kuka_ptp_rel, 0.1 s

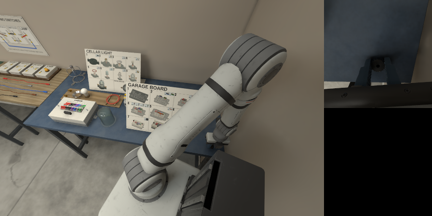R joints 125 39 129 0 12 -57, -166 -324 15, 0 0 -100, -93 -38 0, 24. Torso joints 535. Base. Head -64 51. Camera -44 82 760, 27 -56 -78, -90 -44 0

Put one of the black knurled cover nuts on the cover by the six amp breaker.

PTP_REL {A1 -0.05, A2 -1.11, A3 0.39, A4 0.04, A5 0.70, A6 -0.50}
GRIP(13.2)
